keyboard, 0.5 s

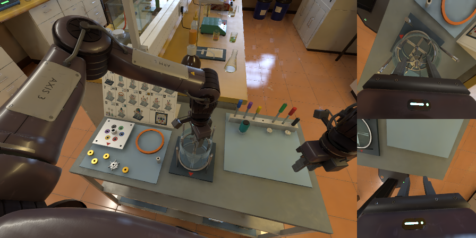R 376 478 200, 0 100 0, 100 0 7, 34. L 71 571 359, 0 100 0, -31 0 95, 51. Base. Camera 749, 0 78 63, 100 0 0

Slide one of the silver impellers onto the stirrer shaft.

L> f42 x10
